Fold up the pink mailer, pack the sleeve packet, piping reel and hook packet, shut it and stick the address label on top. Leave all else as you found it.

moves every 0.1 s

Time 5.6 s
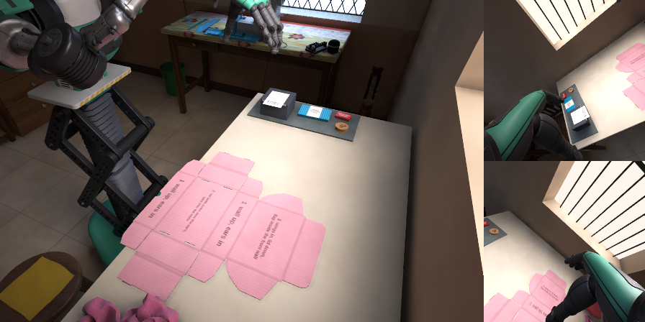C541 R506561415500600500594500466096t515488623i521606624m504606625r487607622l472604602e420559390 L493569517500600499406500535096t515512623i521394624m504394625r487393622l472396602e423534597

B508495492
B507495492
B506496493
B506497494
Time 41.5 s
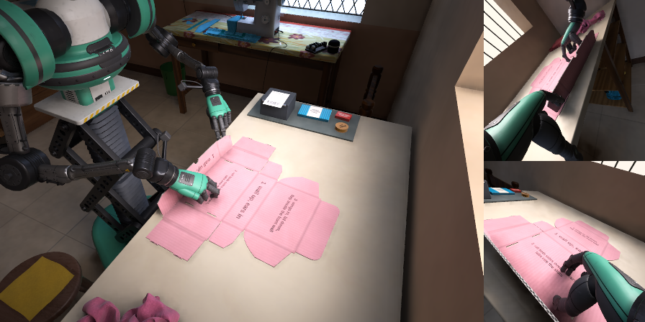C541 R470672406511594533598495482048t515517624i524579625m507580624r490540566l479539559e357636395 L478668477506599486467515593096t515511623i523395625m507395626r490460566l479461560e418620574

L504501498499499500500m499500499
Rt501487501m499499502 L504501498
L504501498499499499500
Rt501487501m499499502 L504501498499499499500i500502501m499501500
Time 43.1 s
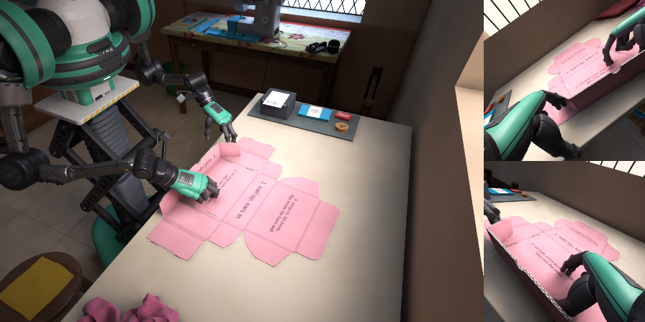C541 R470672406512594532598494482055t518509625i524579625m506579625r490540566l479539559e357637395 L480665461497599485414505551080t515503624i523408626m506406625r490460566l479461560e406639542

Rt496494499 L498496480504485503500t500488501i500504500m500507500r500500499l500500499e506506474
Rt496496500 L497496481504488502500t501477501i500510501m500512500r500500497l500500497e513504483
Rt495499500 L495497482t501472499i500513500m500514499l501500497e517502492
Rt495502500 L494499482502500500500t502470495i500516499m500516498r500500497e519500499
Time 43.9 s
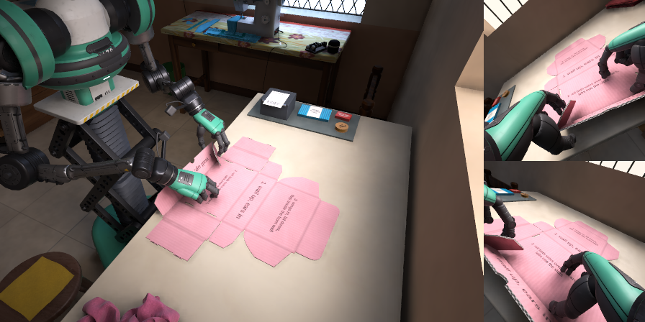C541 R470672406512594532598494482059t517506624i524579625m506581625r490540566l479539559e357637396 L475663446497600492408500539048t515484624i524421625m506421625r490460564l479461558e416640532

Rt493510500 L498501495500503500500m500501500r500500502l500500501
Rt493511500 L498501495500504501500t500498500i500499500m500501500l500500501
Rt492512500m500498503 L499501495500504501500t500498500i500501500
Rt492514499 L499501495500504500500t500490499i499505500m500504499r500500499l500500499
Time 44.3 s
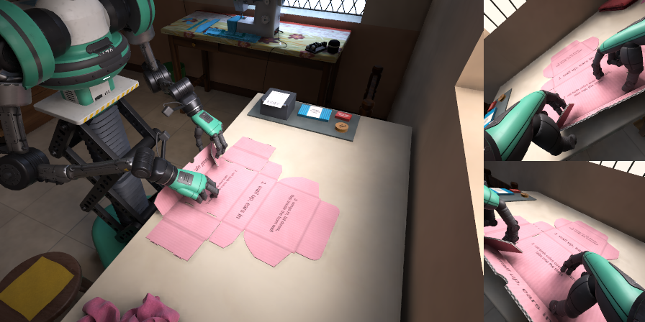C541 R470671406512594532598494481058t517507625i524579625m506582625r490540566l479539559e357637396 L473663445496600492410500544048t515484624i524419625m506422625r490460566l479461559e417640532

Rt492515499m500496502 L499501495500504500500t501482497i499510499m500508498r500500497l501500497
Rt492515499m500496502 L499501495500503501500t502474494i499514498m500512497
Rt492515499m500495502 L500502495500502501500t501486497i499508499m500506499r500500497l501499497
Rt493514499 L502501496t501494499r500500497
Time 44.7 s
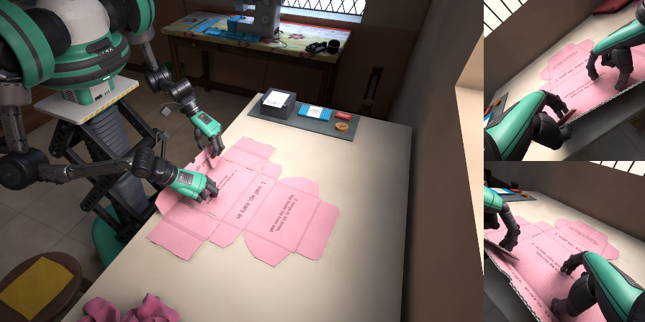C541 R470671407511594533598495482053t514512625i524579625m506582626r490540566l479539559e357637396 L472663443496600493412500548016t516463620i523431624m506432623r490460563l479461556e418640532

Rt494513498 L503501496t501493498i500510498m500508499r500500497l500500498
Rt495512498m499495501 L503501496t501491497i500511498m500509498r500500497l500500498
Rm499494501 Lt501490496m500508498l500500498
Rt496509499 L502500497t501489497i499507499m500506499r500499497l500499498
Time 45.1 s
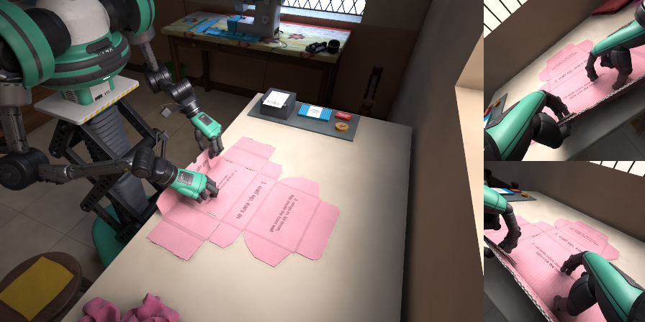C541 R470671407512594532598494482047t513518624i524579625m506581626r490540566l479539559e357637396 L472663442496600493412500548008t516460620i523437623m506438622r490460559l479460554e418640531

Rt497507499 L502501496t501486495i499508498m500507498l500499498
Rt498505500 L502501495t502487495
Rt499502500m500494501 L506493496500502500500t501494498i500503499m500503499r500500501l501500500
Rt499500500 L511481497500505500500t501499500i500501500m500501500r500501501l500501501
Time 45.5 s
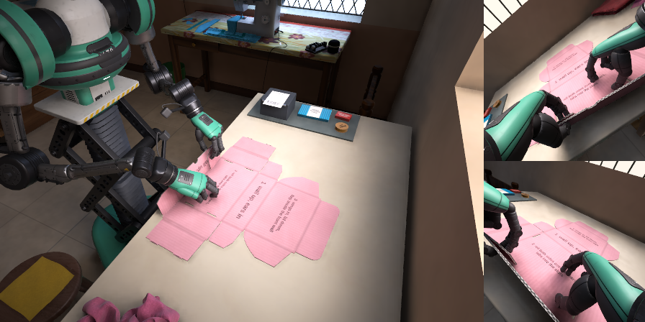C541 R470671407512594532598494482043t512521623i524579625m506580626r490540566l479539559e357637396 L473662441496600493413500549007t515460621i523438624m506439623r490459558l479459552e419640530

Rt500499501 L515468499500508500500t501500500i500499500m500499500
Rt500497501 L516461502500510501500t500501499i500498500m500498500
Rt500496501 L511471503500508501500t500505500i500496500m500496500r500500501l500500501
Rt500495501m498494501 L506488502500504500500t499515502i501489501m500489501r500500503l501501502
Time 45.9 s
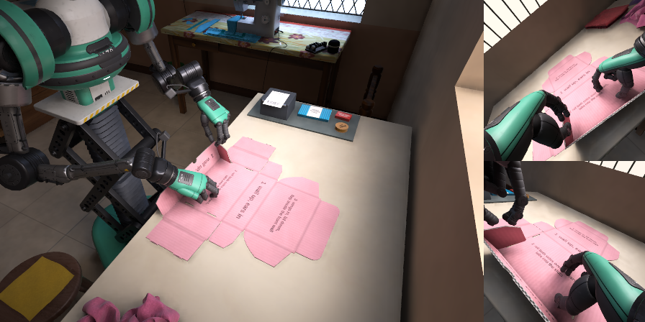C541 R470671406512594532598494482044t513521623i524579625m507579626r490540566l479539559e357637395 L478648442495600493419500559010t516462621i523436624m506437623r490460559l478460553e427639528

Rt501494501 Lt500521503i501483501m500483502r500500503l501502503
Rt501493501 Lt500520503m500485502l501502503
Rt502492501m498496500 L501501499i500493501r500500502l500500502
Rt503491501 Lt500507501r500500502l500500502
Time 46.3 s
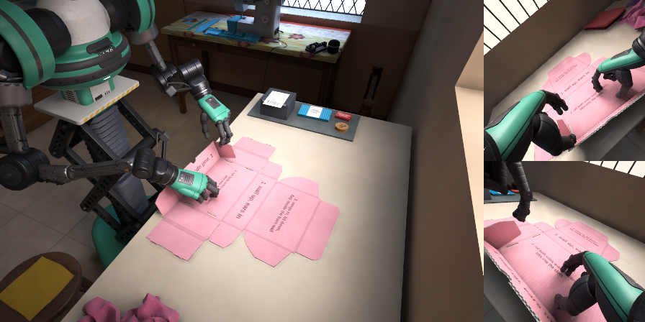C541 R470671406512594532598494482044t513520623i524579625m506579626r490540566l479539559e357637395 L478648442495600493420500560050t515485624i524419625m507420625r491461562l479462556e428639528

Lr500500502
Rt504490502 L502502499r500500502l500500502
Rt504489502
Rt505488502m499497501 L501501499i500499500r500500502
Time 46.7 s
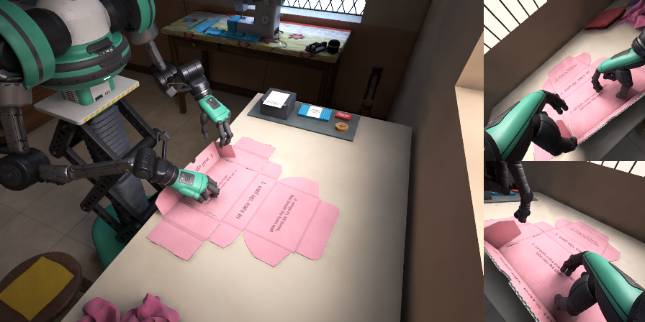C541 R470671406511594533598494483044t513520624i524579625m506579625r490540566l479539559e357636395 L478648442495600493420500560053t515488625i524419626m507419625r491461565l479462559e428639528

Rt506487502 Lr500499501l500499501
Rt506486501
Rt506485501
Rt504486501m498498501 Lt500504500i499495500m499507498
Lt500512501i496487501m498525485
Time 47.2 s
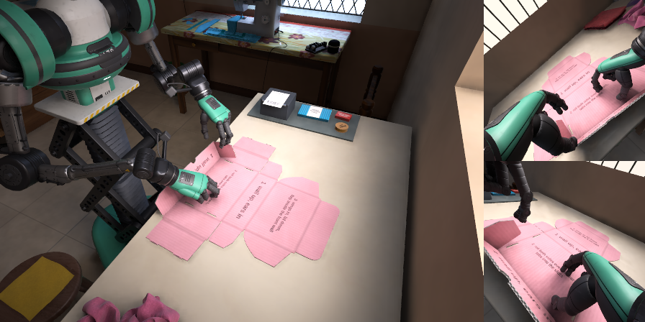C541 R471672406511594533598494483048t518515625i524579625m506578625r490540566l479539559e357637395 L478648442495600493420500560054t515488625i523417626m506421624r491460566l478461559e428639528

Rt501488500 Lt500519499i495480499m499534465
Rt500489500m499499502 Lt500519498i494482498m501526458
Rt498491500 Li495490497m501511468
Rt497493500 Lt500506499m501501486
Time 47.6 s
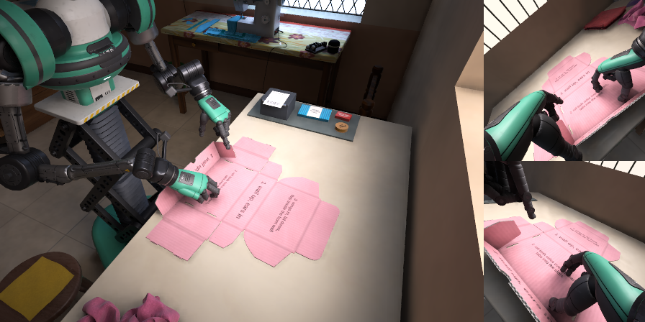C541 R471672406512594533598494482053t520510625i524579625m506578625r490540566l479539559e357637395 L478648442495600493420500560069t515510624i517396624m506456580r491460566l478461559e428639528

Rt496494500m499500502 Lm500501494
Rt495496499 Lt500501500
Rt494499499
R495518503t493500499 L501500499
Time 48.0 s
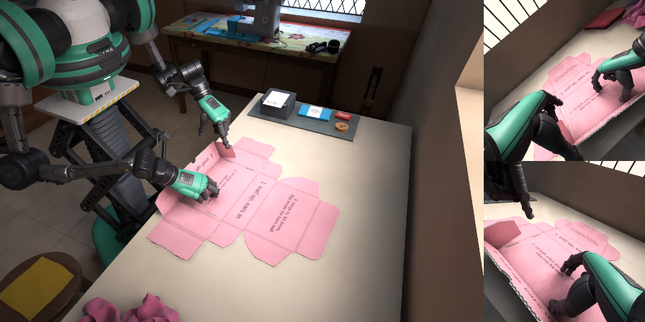C541 R470672407512594533598494482056t519508624i524579625m506579624r490540566l479539559e357637396 L478648442495600493420500560069t515512623i515399625m506457574r491460566l478461559e428639528

R495517503t492502500e498505502 L501499499e503503498
Rt491503500m499499503e499510501 Le506509496
R496517502t491503500e500514499 Le507514495
Rt490504500e501515498 L502500499e507515493
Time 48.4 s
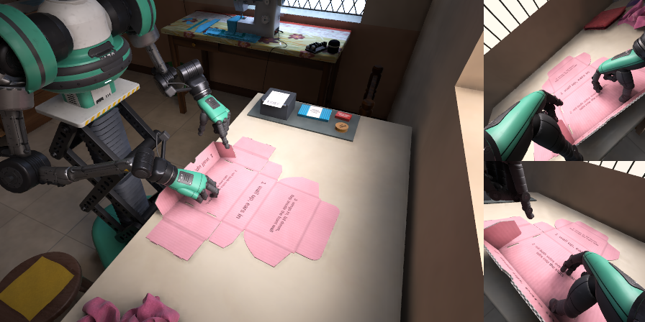C541 R470672407512594533598494481056t519509624i524579625m506581625r490540566l479539559e357640395 L478648442495600493420500560069t515512623i515399625m506457574r491460566l478461559e429642527

R497518502t490505500m500497503e501514499 L502501499e507513493
R497519502t489506500e501511500 Le505510495
Rt489507499
R497519502t488508499
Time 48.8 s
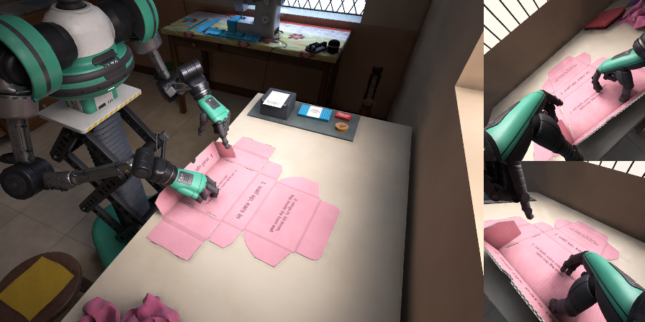C541 R470672407512594533598494481055t518510625i524579625m506581625r490540566l479539559e357644394 L478648442495600493420500560069t515512623i515399625m506457574r491460566l478461559e431646525

Rt487508499
R497519502t488509499m500496502 L502502499
hold
R498518502501499504500t488509498 L503502499500501501500t500496501i500501500
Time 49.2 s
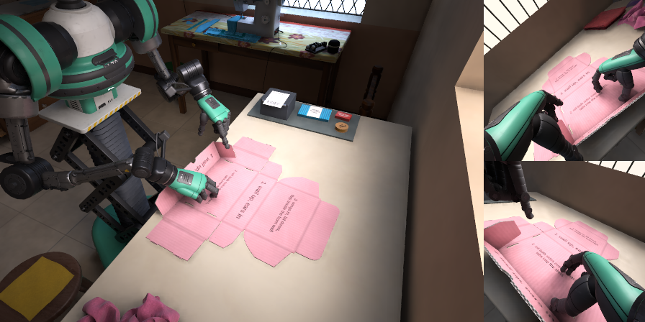C541 R470671407512594533598494481053t516512625i524579625m506581626r490540566l479539559e357644394 L478648442495600493420500560069t515512623i515399625m506457574r491460566l478461559e431646525

R503511501501503504500t488509498 L511502498500507500500t500490501i500507500
R510503499500508503500t488505498i500504500m500499502 L520503496500514499500t500486501i500510500
R521501495499509503500t492497499i500508500m500506502 L525504495499518498500t500488501i500508499
R530501489498508502500t498501500i500500501m499504501 L526503496499519498500i500509490
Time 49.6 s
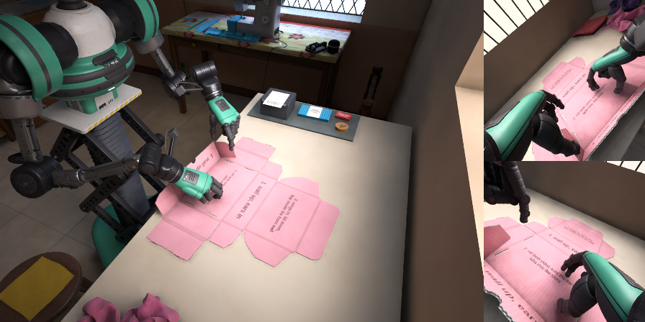C541 R476671405512594531596497471051t504515623i524585625m507578626r490540566l479539559e362645397 L486649440496600493434502575048t515497625i515411625m506457574r491460566l478461559e436645526

R533501486497508502500t505494501i500503500m499511501 L525503497499519498500t500497497i500511483
R534501485496508502500t509498501i500497500m499506500 L523503496499519498500t500494492i500508484
R534500486496508502500t509492501i500504500m500513500 L523503497499519498500t500489484i500502492
R532500487496508501500t505488500i500509500m500517499 L523503497499519498500t501489491i500501501
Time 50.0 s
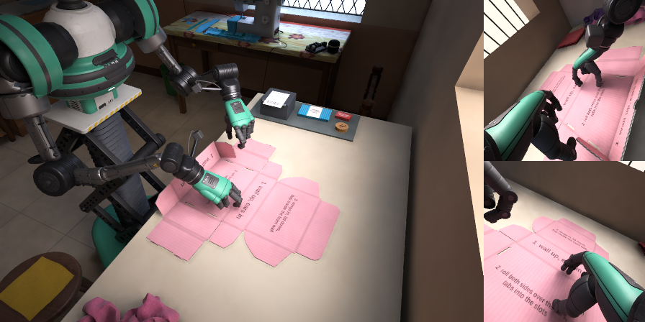C541 R490671399513596525592498460062t514509625i524585626m506587626r490540566l479539559e376645398 L496650438497600493459505591033t516487614i516421608m506457574r491460566l478461559e445640527

R521504491497506500500t502484500i500515500m500522498 L524503497499519498500t500491499i501509497m500500498r499500498l500500498
R508508496t501483499i500516499m500520498 L524503496499519498500t499501498i500501498m500499500r499500501l501500500
R500512500t501488499m500512499 L523503496498519497500t499500498i500501500r500500501
R498514500500500501500i500505499m500507500 L523504497498519497500t500502494i499495501l500500501
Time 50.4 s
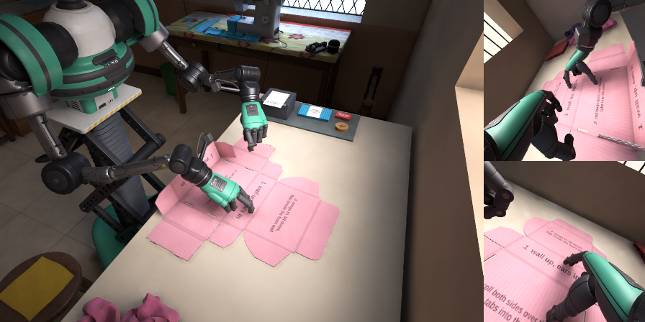C541 R494672396515596522590496457096t516493624i524603625m507609624r490540566l479539559e381644399 L506651437499600492486508599029t515484611i516424608m506456574r490460566l479461559e454635524

R498515501t499495499m500499500 L523506498499519498500t501500495
Rm499498501 L523508498500518498500i500498499
R497514502t497495498m499498501 L530518500500512499500
Rm498497501 L538528503
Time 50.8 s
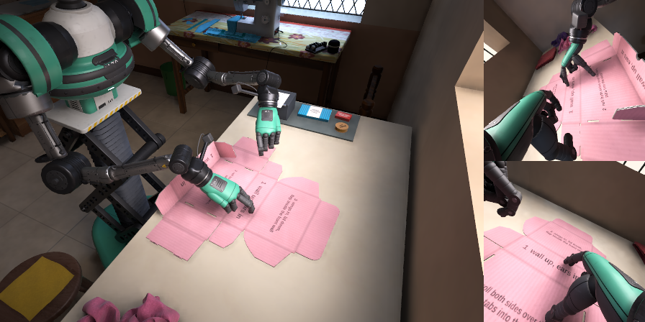C541 R494672396515596522590496457096t517491624i524604625m507608624r490540566l479539559e382644399 L518657436499600492508508599030t516484607i516422608m506456574r490460566l478461560e462628519

Rm498497502 L541536506
Rt496496498m498496502 L539538507
Rm498495502 L525533505
Rm498495502 L509526501
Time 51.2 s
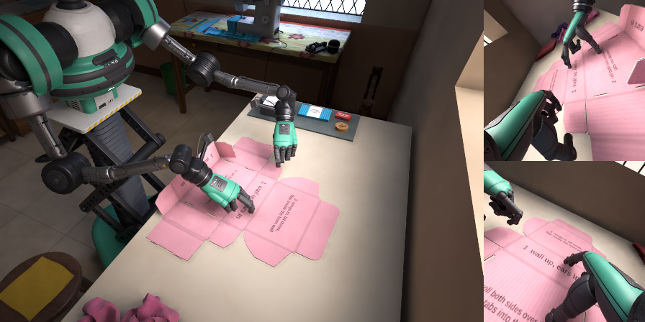C541 R494672396515596521590495457096t516489623i524604625m507607624r490540566l479539559e381644399 L531671438498600491508509599030t516484607i516422608m506456574r490460566l478461560e467621511

Rm498494502 L502520499
Rt496499499 L500516498500500499500
Rt496500499m498493502 L500513498
Rt496502500 L500513499
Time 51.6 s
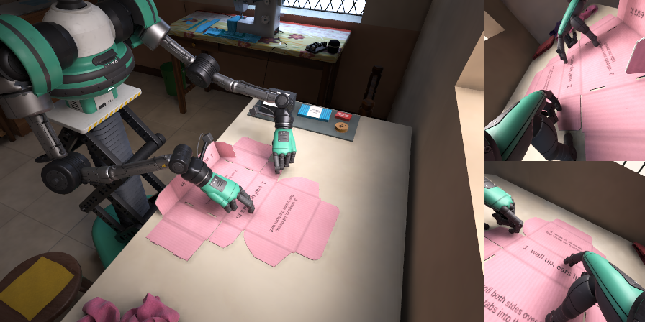C541 R494672396516596521590495457096t516489622i524604625m506608625r490540566l479539559e381644399 L530677438499600491508509599030t516484607i516422608m506456574r490460566l478461560e466622509

Rt496503501m498492503
Rt496505501m499491502 L500508500t499501500
Rt496506501m499489502 L501508499
hold
Rm499488502
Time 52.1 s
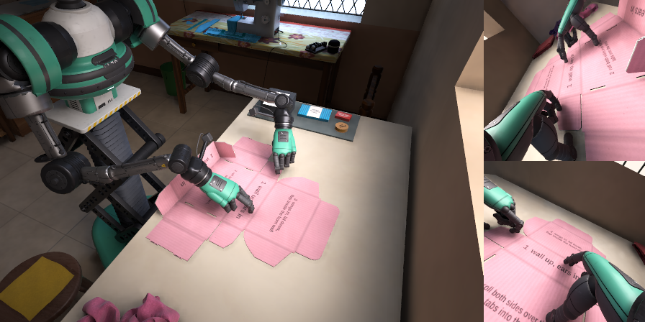C541 R494672397515596522590495457096t516490623i524604625m506609625r490540566l479539559e381644399 L530677438500600492508508599030t517484607i516422608m506456574r490460566l478461560e466621509

Rm498487502 Lt499502501
Rm498486502 Lt498502501
Rt495505501m498485502
Rm499484502
hold
Rm499484502
Rt495506501m498484502
Rm498484502
Rm498484502 Lt497501500
Rt495505501m498484502
hold
Rt494505501m499484502
Rt494505500
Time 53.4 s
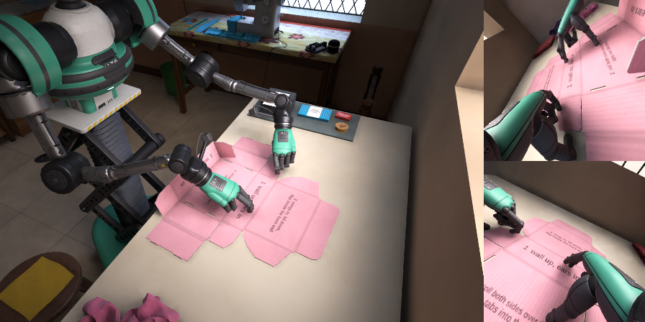C541 R494672397516596521590495457096t515490623i524604625m506604625r490540566l479539559e381644399 L530677438500600492508508599031t516485607i516422608m506456574r490460566l478461560e466621509

hold
R498514501e498505500 Le499506501
Re499508499 Le500511502
R498515501
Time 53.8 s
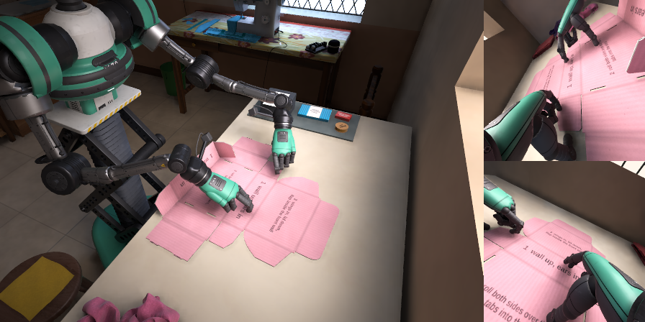C541 R494672397516596521590494456096t515491623i524604625m506602625r490540566l479539559e382646399 L530677438500600492508508599031t515485607i516422608m506456574r490460566l478461560e466624510

Re498506500 Le500507501
Rm499489501
Rt495505500
Rt495505501m499490502 Lt499501501
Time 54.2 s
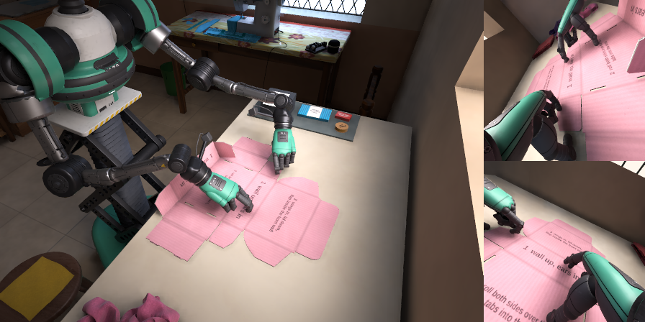C541 R494672397516596521590495456096t515490623i524604625m506602625r490540566l479539559e382647399 L530677438500600492508508599031t515485607i516422608m506456574r490460566l478461560e466625510

hold
Rm499491502
Rt496505501m499492502
Rt496505500
Rt496504500m499493502
Rm498494501 L500508497
L497506491500499501500
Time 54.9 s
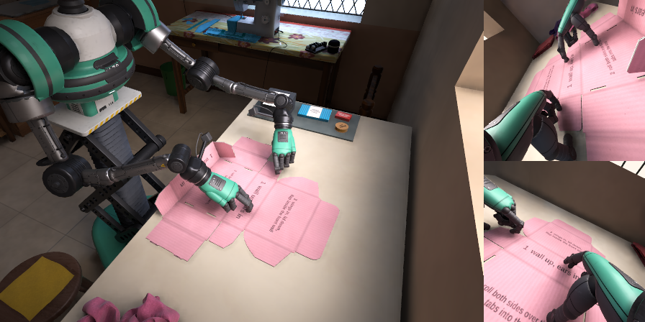C541 R494672397516596521590494456096t515491623i524604625m506602626r490540566l479539559e382647399 L530677438500600492508508599031t515485607i516422608m506456574r490460566l478461560e466625510

Rt497503500m499494501 L495504490495499501500
Rm499495502 L497502494488499502500t501501500
Rm499496502 L499498498485500502500
L500494499486500501500t504499500
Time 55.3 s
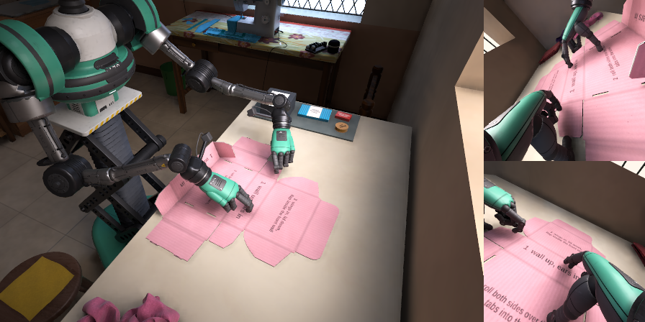C541 R494672397516596521590494457096t514490623i524604625m506602625r490540566l479539559e382647399 L529676436499598479506521598033t512487608i516422608m506456574r490460566l478461560e464628512

Rt498504500m499497502 L500491498488500501500
L499488496491500501500t505498499
Rm500498502 L497486493494500501500t505497499
Rm500499502 L496485490i500501500
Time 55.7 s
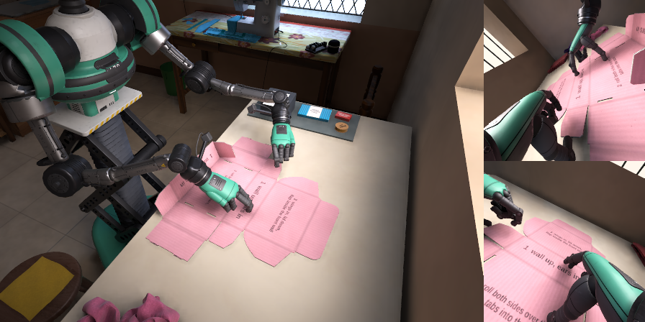C541 R494672397516597521590494457096t514490622i524604625m506602625r490540566l479539559e381647399 L529670435499594467506533594033t514487608i516422608m506456574r490460566l478461560e462630514

L494485486500500501500t503496500i500502500
Rm500499502 L492487483t502494500i500504499m500501498r500500498l501500498
Rm500500501 L489491480503500501500m500500497r500500497
Rt499503501 L488496477506500501500t502494499i500503499l500500498
